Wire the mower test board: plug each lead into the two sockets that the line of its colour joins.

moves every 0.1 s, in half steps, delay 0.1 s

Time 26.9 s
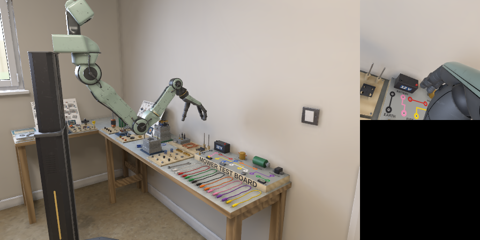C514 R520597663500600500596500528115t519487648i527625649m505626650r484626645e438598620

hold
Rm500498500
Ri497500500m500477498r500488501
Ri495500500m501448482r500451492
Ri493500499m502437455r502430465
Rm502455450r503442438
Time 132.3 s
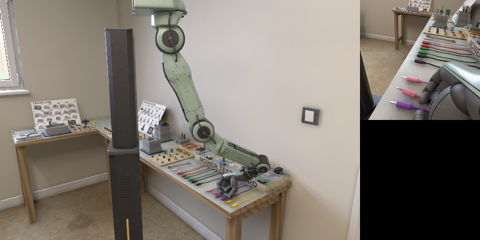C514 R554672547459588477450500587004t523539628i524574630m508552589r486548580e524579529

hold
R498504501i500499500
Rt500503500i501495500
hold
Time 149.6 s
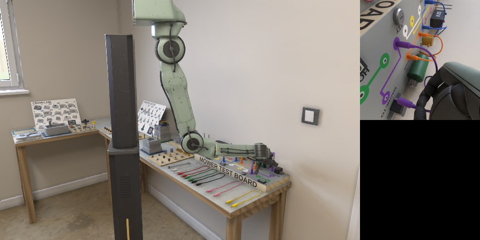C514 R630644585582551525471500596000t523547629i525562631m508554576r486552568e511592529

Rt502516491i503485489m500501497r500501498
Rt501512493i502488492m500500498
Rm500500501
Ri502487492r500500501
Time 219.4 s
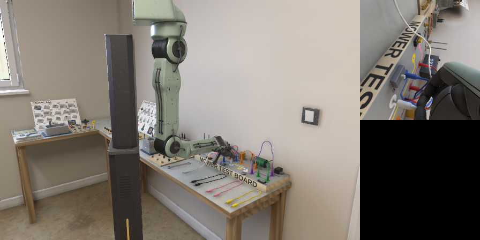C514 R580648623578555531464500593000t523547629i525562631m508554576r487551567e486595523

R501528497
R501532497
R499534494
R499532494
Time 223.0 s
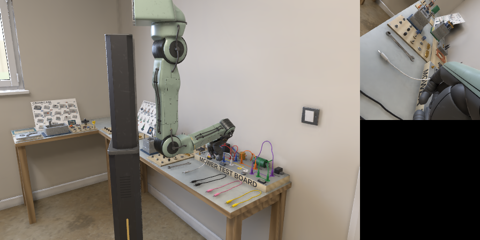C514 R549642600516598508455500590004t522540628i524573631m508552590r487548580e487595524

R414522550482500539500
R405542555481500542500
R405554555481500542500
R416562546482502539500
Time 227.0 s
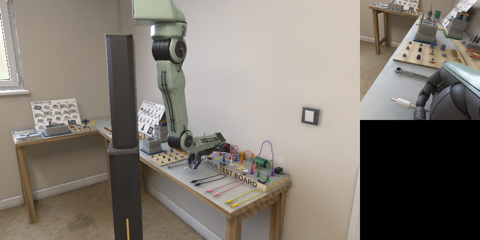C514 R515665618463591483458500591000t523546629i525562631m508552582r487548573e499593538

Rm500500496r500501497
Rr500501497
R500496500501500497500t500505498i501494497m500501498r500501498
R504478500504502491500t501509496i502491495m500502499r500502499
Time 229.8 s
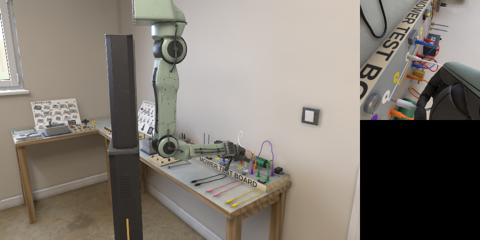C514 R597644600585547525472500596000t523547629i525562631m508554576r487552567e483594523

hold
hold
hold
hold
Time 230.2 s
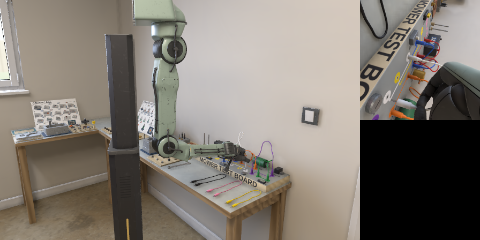C514 R596644600585547525472500596000t523547629i525562631m508554576r487552567e482594523

hold
hold
R500502504
R500506507
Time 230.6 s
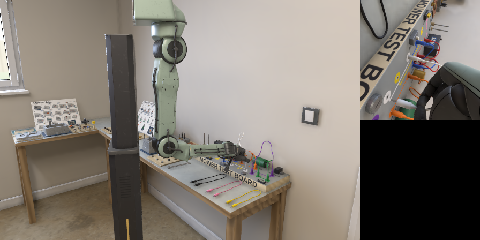C514 R596644600585547525472500596000t523547629i525562631m508554576r487552567e483594523

R500508504
R500506500
R500506500
R500508500
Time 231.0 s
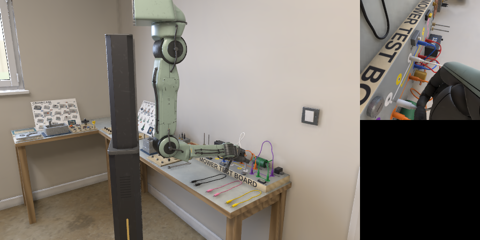C514 R596646601585547525472500596000t523547629i525562631m508554576r487552567e483595523

R500510500
R500510500
R500506500
Rt503523486i505478484m500500499
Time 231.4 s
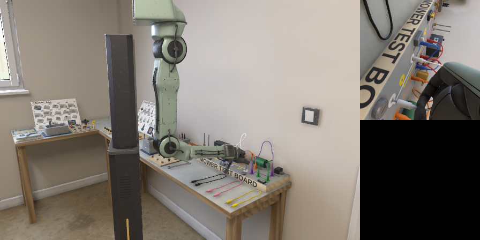C514 R596647601585547525472500596000t523547629i525562631m508554576r487552567e484595523

Rt504525483i506476481
hold
hold
R501504497
R500506496
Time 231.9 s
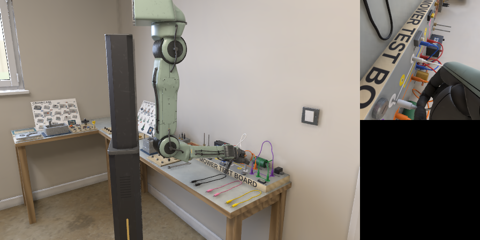C514 R596648601585547525472500596000t523547629i525562631m508554575r487552567e484595523

R500516496
R501528497
R501532497
R498536497t504525484
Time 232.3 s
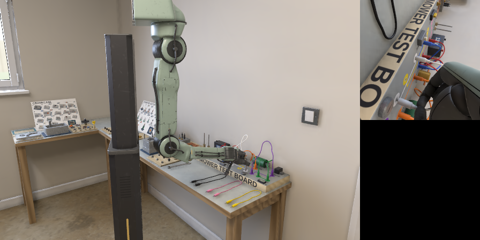C514 R597649600585546525472500596000t522547628i525562631m508554575r487552567e485594524

R495536496
R498528497t504523485i506477482
R497520499t503521487i505479485m500500501r500500501
R498512501t503518489i504481487
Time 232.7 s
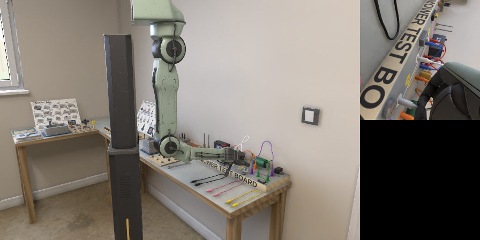C514 R597650600585546525472500596000t522547628i525562631m508554575r487552567e485595524

R497504502t502516491i503484489m500500502r500499502
R497498502t502513493i503486491m500500503r500499502
R498496501t502514493m500499503r500499502
Rt502514492i503485490r500499502
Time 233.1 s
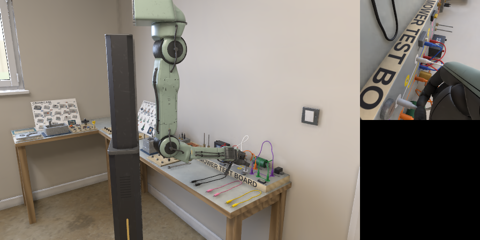C514 R596650600585547525472500596000t523546629i525562631m508553579r487551570e484595523

Rt502515492
Rm500500499r500500499
Rt502512494i503487492m500501498r500501498
hold
Rm500501498r500501498
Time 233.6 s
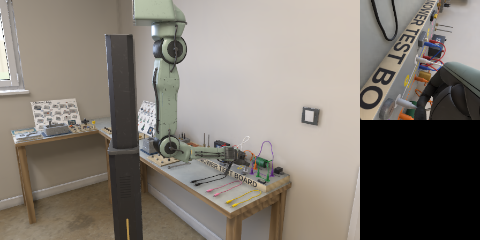C514 R596650600585547525472500596000t522546629i525562631m508554577r487551569e484595523

hold
R498500501t501511494i502489493m500499500r499500500
Rt501504497i501498496m500498504r500498505
R495500499t500496499i499507498m500501508r500497508
R493502497t499493500i497510499m499502509r500499507
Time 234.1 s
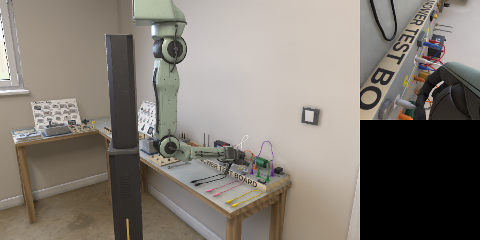C514 R596650600585547525472500596000t523546628i526565630m508553581r486549573e484595523

R488498496t499492501i497510500m499500508r500499507
R477496493t499496501i498505501m500499505
R475484494498498504500t500499500i499501500
R484464496494496513500m500499501
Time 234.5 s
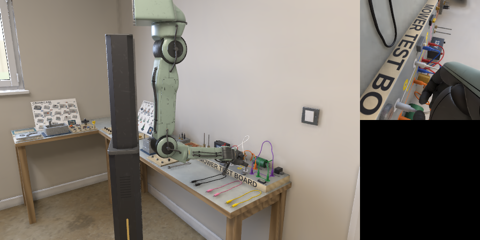C514 R592648599584548525471500596005t522539629i524574631m508553589r486548579e480594521

R489450497492494521500
R486448497488494531500
R480448494484496535500
R461456486480494540500
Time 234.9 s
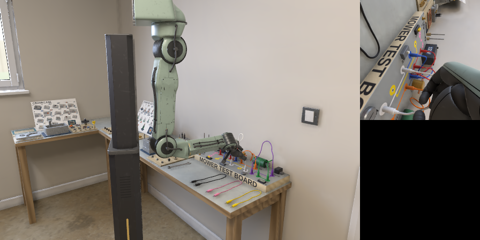C514 R588638598571566523467502594004t522539629i524573630m508552589r486548579e482594522

R441470480479494546500
R426490475478494549500
R419508474476492550500
R416524474476492550500
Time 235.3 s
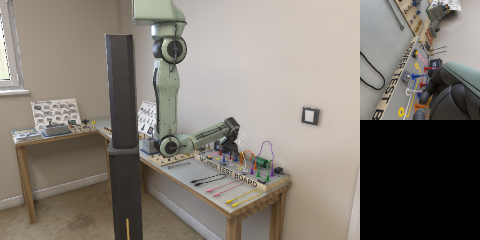C514 R571636593543589513461505592004t522539629i524573630m508552589r486548579e485595524

R415534472476492550500
R415542472476492550500
R416548474476492550500
R422554475477492551500
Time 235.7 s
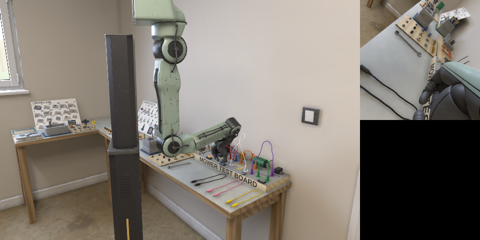C514 R551645586508600498454506589004t522539629i524573630m508552589r486548579e488595525

R424558476479492550500
R433562478478492549500
R444564480479492546500
R458558486483494538500
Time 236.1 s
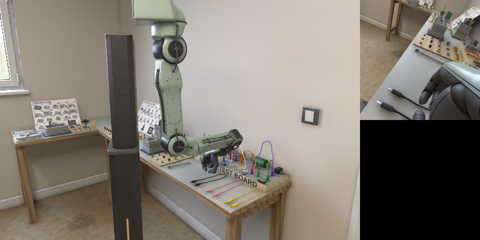C514 R534659580473594481447502585004t522539629i524573630m508552589r486548579e495594528

R474546492487496529500
R489528497493498516500
hold
hold
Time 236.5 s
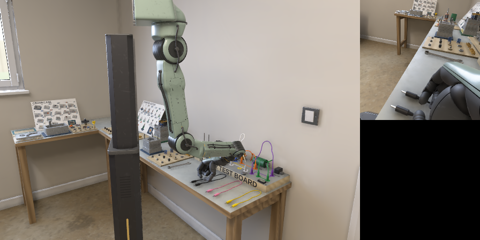C514 R530665578460588475446499584004t522539629i524573630m508552589r486548579e500594532

R497500499499500498500
hold
hold
R499506498500502500500
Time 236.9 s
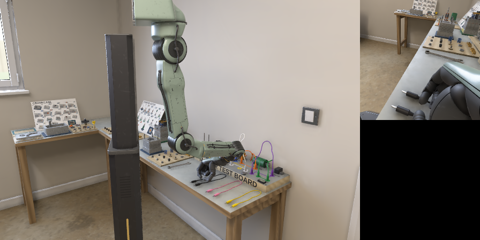C514 R530665578461588474446500584004t522539629i524573630m508552589r486548579e500594531

R495518496500504500500
R494524494
R496524498
R500522500
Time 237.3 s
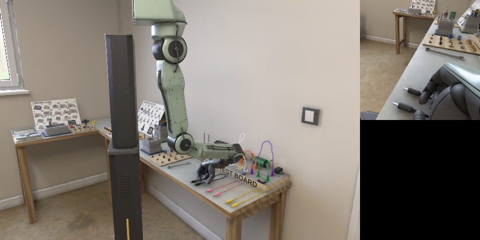C514 R529670578460588475447500585004t522539629i524573630m508552589r486548579e500594531

R500518500
R500512500
hold
hold
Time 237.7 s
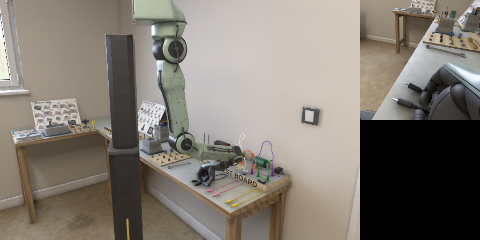C514 R529672578460588475447500585004t523539628i524573630m508552589r486548579e501594532

R500504500t499501501i500498501
R500502500t499504501i500496501
R500504500500502500500i500495500
Rt499504500i501495500
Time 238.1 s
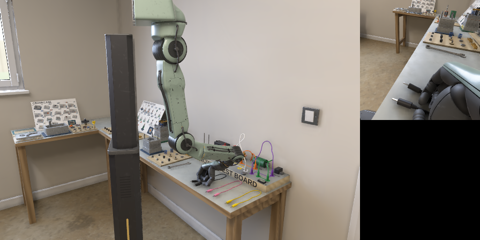C514 R529672578460588475447500585000t523542629i524570631m508552589r486548579e501594532

Rt499503500i501495500
Rt499503500i501495500
Rt499503500i500495500
R497502499t499503500i500495499
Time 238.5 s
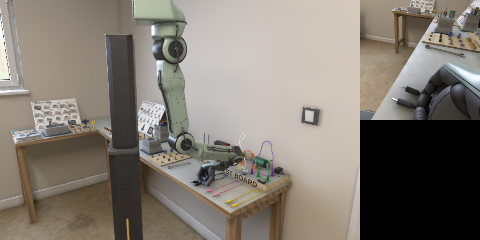C514 R529672578460588475448500585000t523545628i525565631m508552589r486548579e501594532

R497490499t499503500i501495499
R499476498t499504500i501495499
R500466500t499505500i501495498
R500468500t499503498
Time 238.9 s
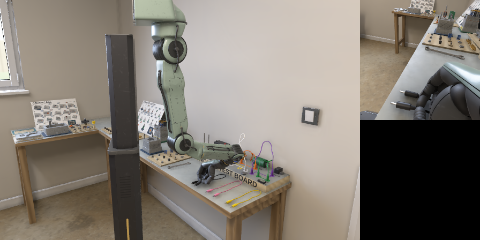C514 R529667578460588475448500585000t523546630i525564632m508552589r486548579e499594531

R500482500t500507496i501492495m500500497r500500497
R500494500t501510494i502489493m500500496r500500496
Rm500500496
Rm500500496r500500497
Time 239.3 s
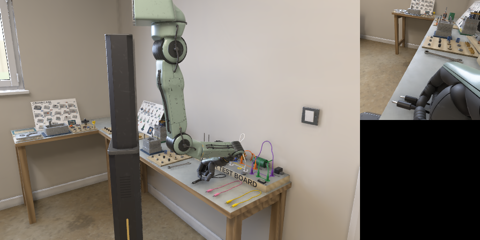C514 R529665578460588475448500585000t523546629i526563632m508552585r486548576e498594530

Rm500500496r500500497
Rm500500496r500500497
R501496502t500512493i501488492m500500496r500501497
R502480511504500491500t502520487i503481486r500501497
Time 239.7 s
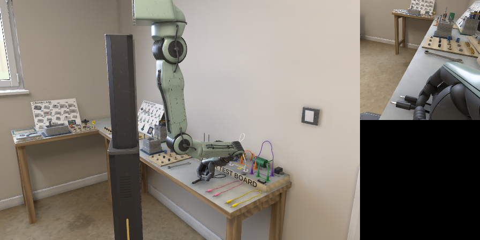C514 R529665578460588475448500585000t524546629i527563632m508552580r486549572e498594530

R502462522507502481500t503525483i504476481m500501497r500501497
R502446541511504472500t503526483
R502436562516506465500t503525483m500501498r500501498
R505440581518506461500t503523485i505478483m500501498
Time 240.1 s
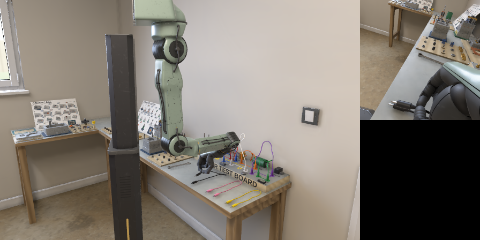C514 R531654587479596484450504587000t523547629i525563631m508553577r486550569e490595526

R506448595520508460500t504525483i506476481r500502498
R508456605522508459500
R508464610522508459500
R508470612521506457500
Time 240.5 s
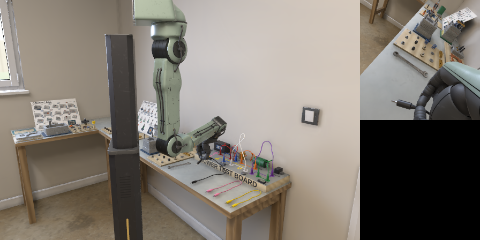C514 R534644610510599498457506590000t523547629i525563631m508554576r486552567e487595524

R508474612521506457500
R509478614522508459500
R509484614522508459500
R510490616522506456500
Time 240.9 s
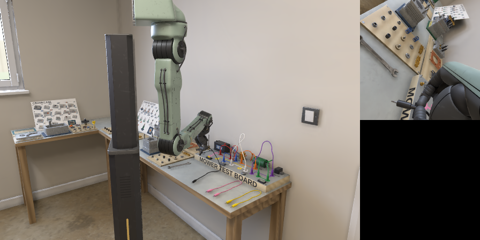C514 R537638636541591510464506593000t523547629i525563631m508554576r486552567e490595528

R509494614521506454500
R506500606519506458500
R505506597518504464500
R505514581517504466500
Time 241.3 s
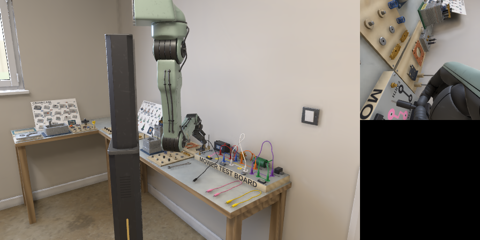C514 R540637660567572518470504595000t523547629i525563631m508554576r486552567e492594538

R505522565515502470500
R503528555512500474500
R503532543510500478500
R502534529507498484500
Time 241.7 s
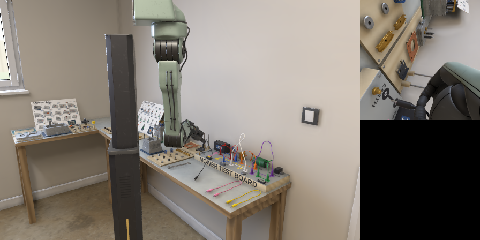C514 R541641673580555523472501596000t523547629i525563631m508554576r486552567e492592547

R500522516504498491500
hold
Rt503524485i505477483
R501500497t502520488i504481486m500501499r500501499
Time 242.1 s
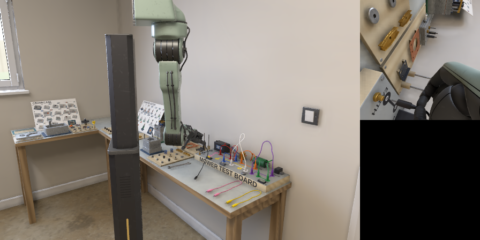C514 R541644675582552524472500596000t523547629i525563631m508554576r486552567e492592550

Rt502516491i504484490m500501497r500501498
Rt501512493i503487492m500501498
Rm501500500r499500500
Rr500500501
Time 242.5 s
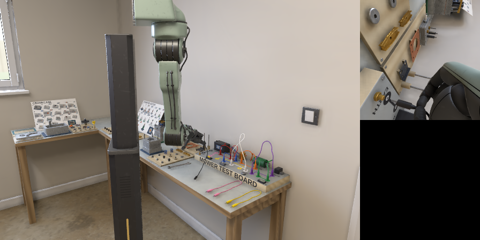C514 R541644675582552524472500596000t523546629i525563632m508555574r486552566e492592549

Rm500499502
hold
Rr500499501
hold
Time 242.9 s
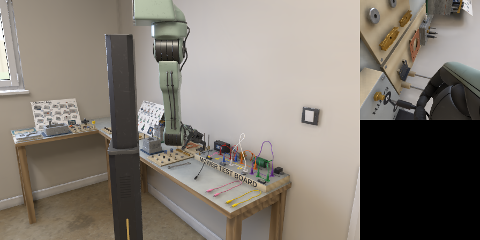C514 R541644675582552524472500596000t523546629i525563632m508554575r486552567e492592549

hold
hold
R499504503
R499506505
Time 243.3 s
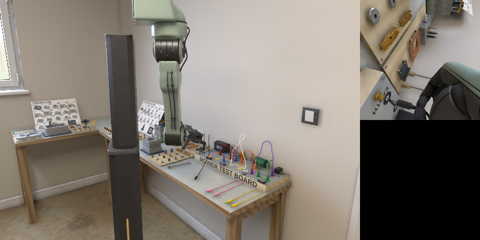C514 R541644675582552524472500596000t523546629i525563632m508554575r486552567e492592550

R499508503t501513492i503487491
R500508500t501514492
R499508498i503486491
R499508498
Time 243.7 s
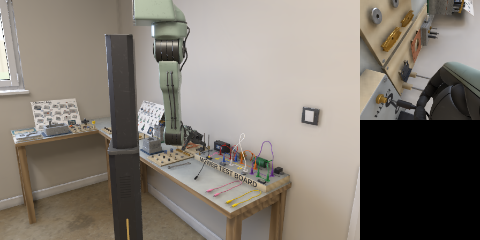C514 R541646675582552524472500596000t523547629i525563632m508554575r486552567e492591551

R500510500
R500510500t501513493i503487492
R500506500
Rt501514492i503486491
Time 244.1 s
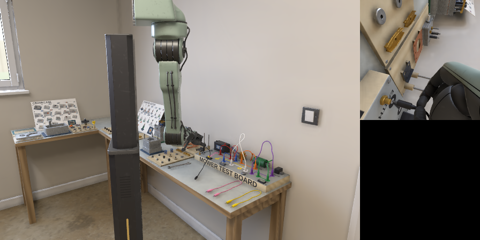C514 R541647675582551524472500596000t523546629i525563632m508554575r486552567e492591551

Rt502517490i504484489
Rt502519489i504482487
Rt503521487i505480485
Rt504524484i506477482
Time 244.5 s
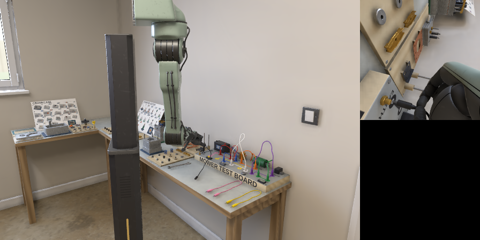C514 R541647675582552524472500596000t523547629i525563632m508554575r486552567e492591551

R501504497t504525483i506476481
R500506496
R499516494
R500528493
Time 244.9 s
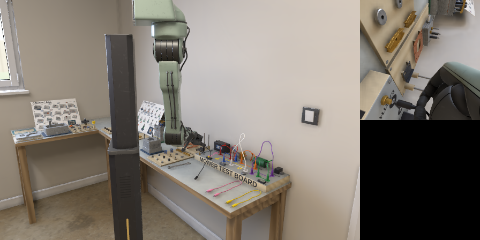C514 R541648675582552524472500596000t523547629i525563631m508554575r486552567e492591551

R501534495
R502538492
R503532493
R502528492
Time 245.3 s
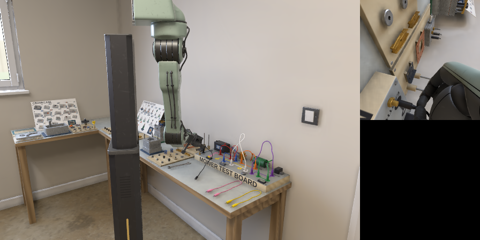C514 R541650675582551525471499596000t523547629i525563631m508554575r486552567e493591552

R501522495
R501514495
R501506497
R501498497
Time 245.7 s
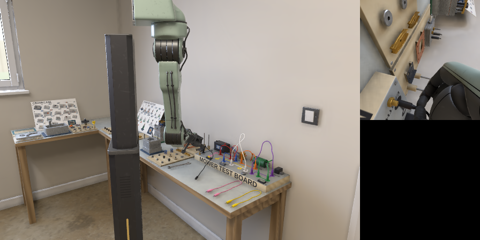C514 R541650675582552524472500596000t523547629i525563631m508554575r486552567e493591551

R499498498
hold
R499498498t503522486i505479484r500501499
Rt502518489i504482487m500501499
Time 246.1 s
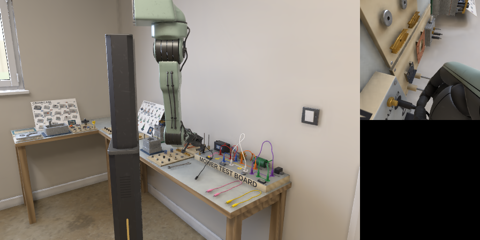C514 R541650675582552524472500596000t523547629i525563631m508554575r486552567e492591551

Rt502517490i504483488m500500499
Rt501512493i502489492m500500502r500499503
R496498498t500501497i500501496m500499507r500498506
R493500497t499493499i498509498m500499510r500498509
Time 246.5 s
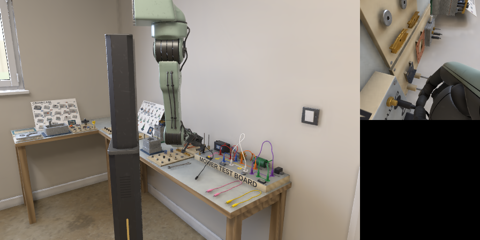C514 R541650675582552524472500596000t524547629i528564631m508554578r486551570e492591551

R491500496t498492500i496510499
R481496495t499492501m500500507r500499506
R473494491t500497501i499503501m500499505r500498505
R475490485496498505500
